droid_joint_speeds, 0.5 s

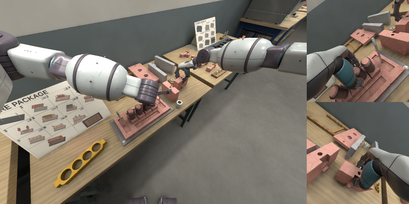R joints 120 44 -114 81 103 -33 -12, 866 -221 101, 0 -1 -100, 74 67 -1, 35, tips 22 30 153, 30 87 154, 6 86 155. L joints 120 33 -112 128 47 -92 124, 598 46 119, 2 -1 -100, -92 -39 -1, 46, tips 21 -24 153, 30 -91 155, 5 -90 155. Torso joints 446. Base. Head 0 51. Camera 209 0 615, 63 0 -78, 0 -100 0

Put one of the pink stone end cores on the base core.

[0.00, 0.00, 0.00, 0.00, -0.01, 0.00, 0.01, 0.75, -0.001, 0.000, 0.000, 0.000, -0.009, 0.000, 0.000, -0.005, -0.001, 0.24, 0.29, 0.07, 0.12, 0.16, 0.15, -0.36, 0.55, 0.000, -0.002, 0.000, 0.000, 0.000, 0.000, 0.002, -0.002, 0.000, 0.000, 0.000, 0.000, 0.000, 0.00, 0.00]
